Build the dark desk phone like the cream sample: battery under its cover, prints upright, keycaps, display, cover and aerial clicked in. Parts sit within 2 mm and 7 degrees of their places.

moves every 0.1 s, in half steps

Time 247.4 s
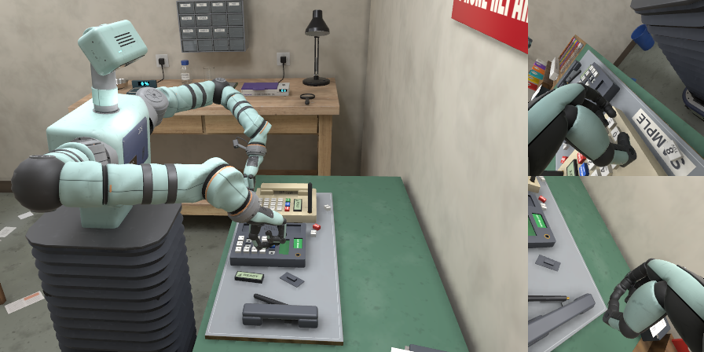C526 R497634446500600500594500534000t514533590i516543591m506537557e406579416 L481669576501600500517500599016t514480590i514441591m505463562e452609661

L489534551500534502500
L494538532500522502500
L495534515502510502500
L497520507502504500500
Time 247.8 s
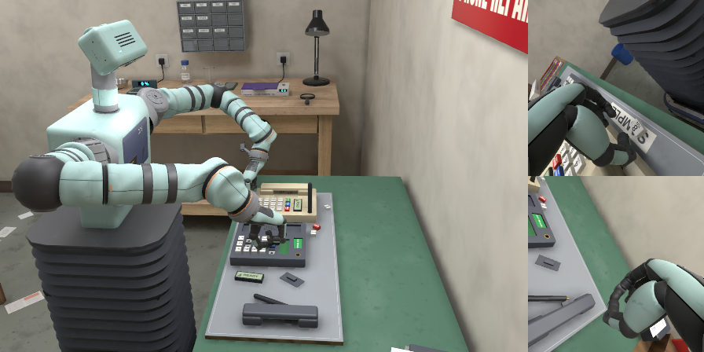C526 R497634446500600500594500534000t514533590i516543591m506537557e406579416 L480677586500600500539500592016t514480590i514441591m505463562e450613662

hold
hold
hold
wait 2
L498498498
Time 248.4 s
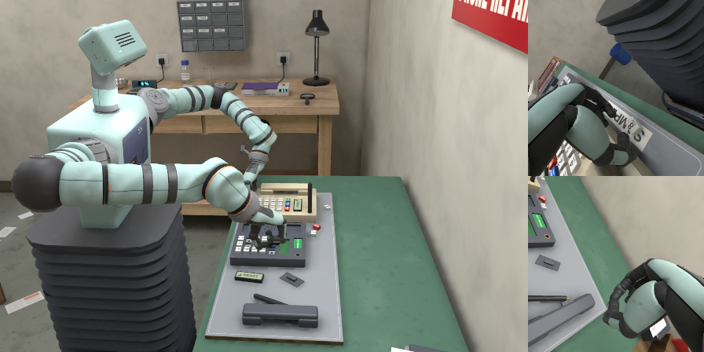C526 R497634446500600500594500534000t514533590i516543591m506537557e406579416 L480678586500600500539500592016t514480590i514441591m505463562e450613662

hold
hold
hold
L494504501500498500500
L488510502500496500500
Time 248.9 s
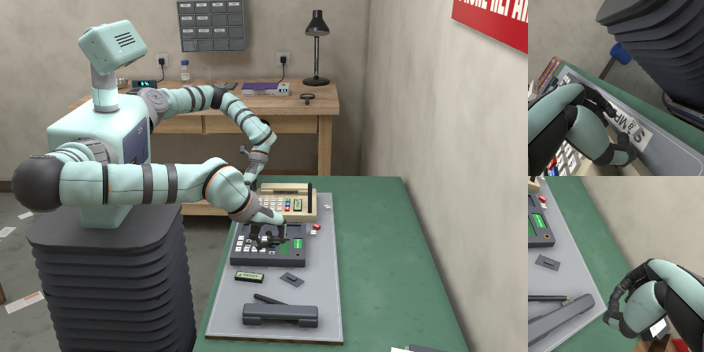C526 R497634446500600500594500534000t514533590i516543591m506537557e406579416 L479679586500600500539500592016t514480590i514441591m505463562e450614662

L488512502500496500500
L490512502
L494512501500498500500
Rt500501499 L496512501
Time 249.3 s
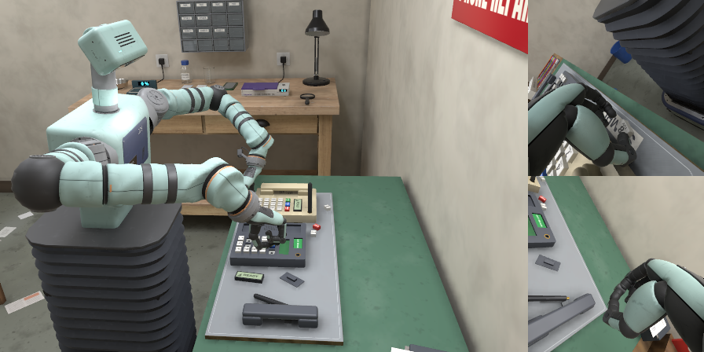C526 R497634446500600500594500534000t514533590i516543591m506537557e406579416 L478682586500600500537500593016t514480590i514441591m505463562e449615663

L498506500
hold
hold
Lt500497500i500503500
Lt500495500i500505500
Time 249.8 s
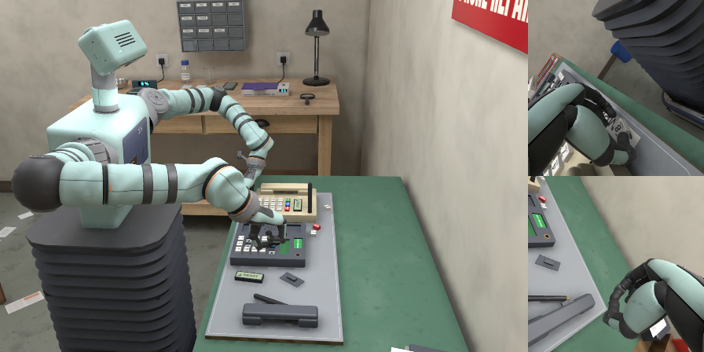C526 R497634446500600500594500534000t514533590i516542591m506537557e406579416 L478683586500600500536500593014t514479590i514442591m505463562e449616662

hold
Li500505500
Lt500498500i500505500
Li500505500
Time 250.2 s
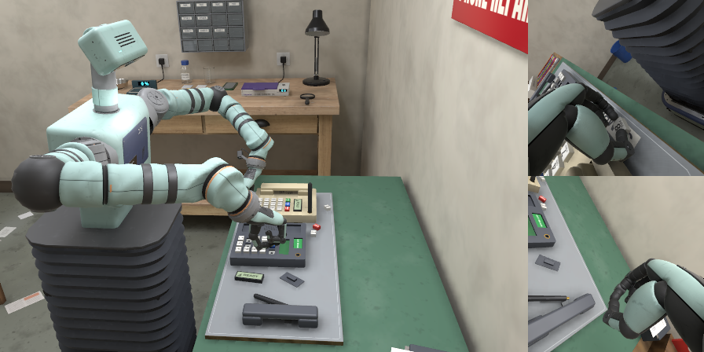C526 R497634446500600500594500534000t514533590i516542591m506537557e406579416 L478683586500600500536500593008t514476591i515447592m505463562e449616662

Rt501502500 Lt500502500i500501500
Lt500499499i500502498
L498498502i500503498m500500498
L498496502t501497499i501504498m500500497
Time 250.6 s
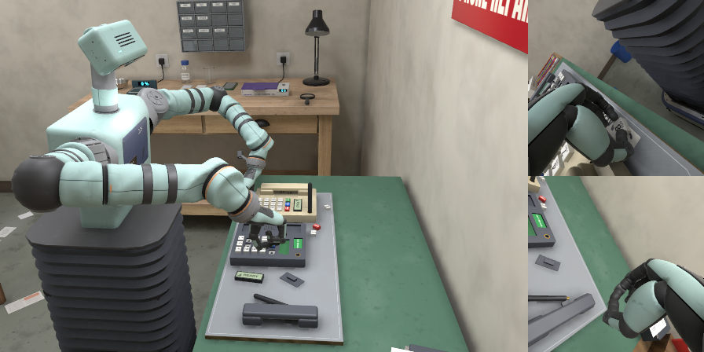C526 R497634446500600500594500534000t514533590i516542591m506537557e406579416 L478683586500600500536500593008t514476590i515448591m505463562e449616662

L498492500t501496499i501505499
L498484500t500495498i501506498m500500497
L498480500t500494498
L498486500t500493497i501507497m501500497
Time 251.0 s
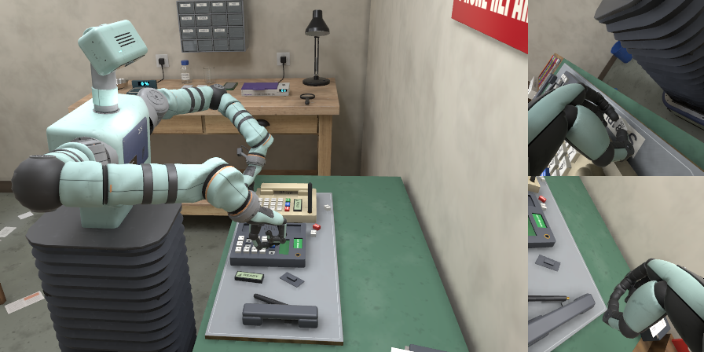C526 R497634446500600500594500534000t515533590i516542591m506537557e406579416 L478681586500600500537500593008t515476591i515448592m505463558e449614663

hold
Rt500501499
Lm500500498
L498494500
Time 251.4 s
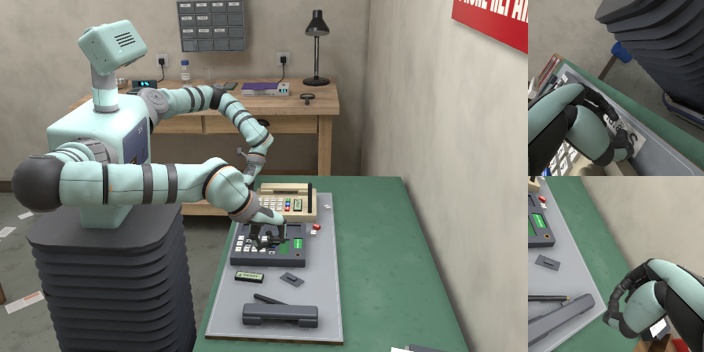C526 R497634446500600500594500534000t514533590i516542591m506537557e406579416 L478680586500600500537500593008t515476591i515448592m506463555e449614663

L499476492
L500458478500498500500m500499498
L500454447500494500500
L501460418500492502500
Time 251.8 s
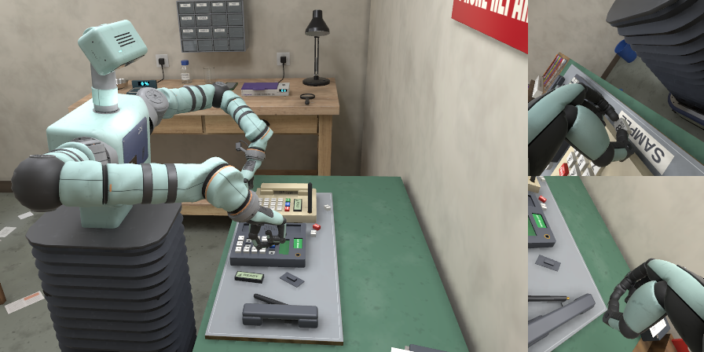C526 R497634446500600500594500534000t514533590i516542591m506537557e406579416 L478673577500600500534500594008t515476591i515448592m506462553e452612661

L503472398500490502500
L506484389500488502500
L504492387498486502500e560508420
L503496386498484502500
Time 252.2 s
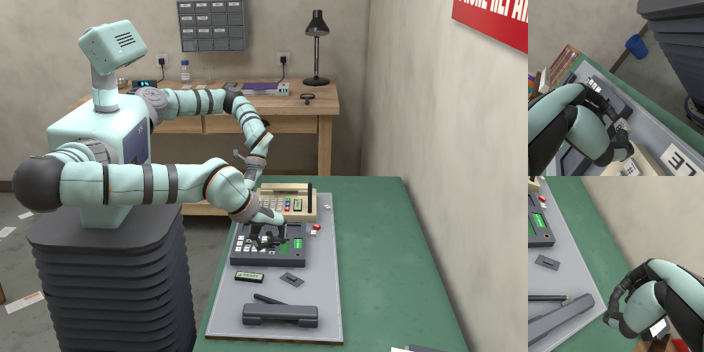C526 R497634445500600500594500534000t514533590i516542591m506537557e406578416 L479670553497600501525500597008t515476591i515448592m506462553e465613645

L503496386498484502500
L504498387498486500500
L504500389498486500500
L503500394500488500500
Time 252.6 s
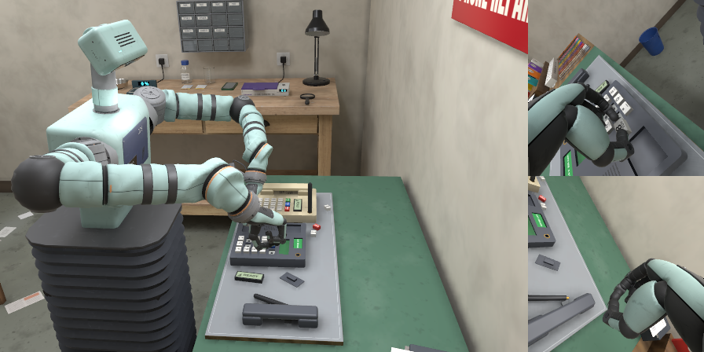C526 R497634445500600500594500534000t514533590i516542591m506537557e406578416 L480670528495600501514500599008t515476591i515448592m506462553e474615624

L503502406500490500500
L502508424498492500500
L500518455
Rt501502499 L501522484
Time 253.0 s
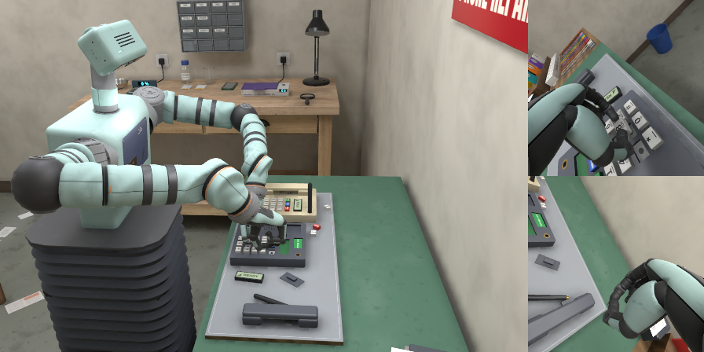C526 R497634445500600500594500534000t514533590i516542591m506537557e406578416 L481673514494600501510500599008t515476591i515448592m506462553e477617608

L500514498
hold
hold
hold
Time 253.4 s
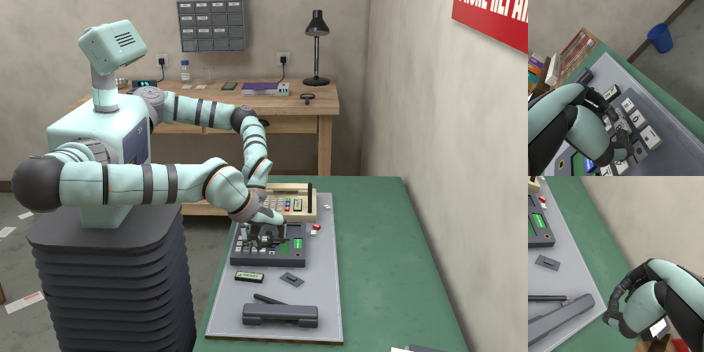C526 R497634445500600500594500534000t515533590i516542591m506537557e406578416 L481675513495600500510500599008t515476591i515448592m506462553e477619607

L500502502500496500500
L500508502500494500500
L498508502
L498504502
